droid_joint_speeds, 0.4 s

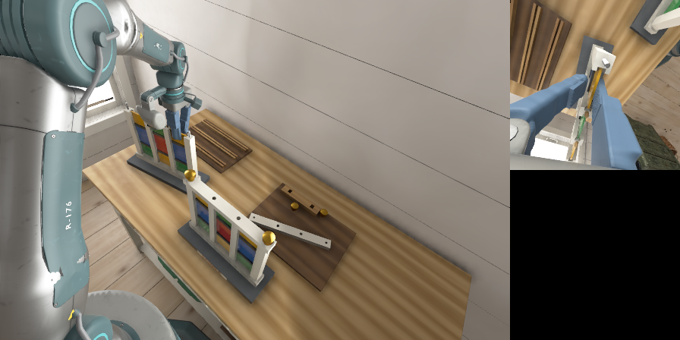R joints -31 34 88 1 59 -67, 542 307 972, -3 0 -100, -99 -12 3, 14. Torso joints 144. Base. Camera 141 -202 1500, 60 32 -73, 56 -82 11

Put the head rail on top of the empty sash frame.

[0.03, -0.17, -0.13, 0.00, 0.30, -0.04, 0.53, 0.000, 0.000, 0.000, 0.000]
